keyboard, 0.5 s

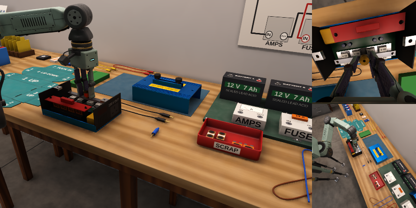R -228 335 742, 0 100 0, -81 0 59, 31. Base. Camera 1209, 1 45 89, 100 -3 0

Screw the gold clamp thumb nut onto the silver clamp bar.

> a1 f1 q14 x31
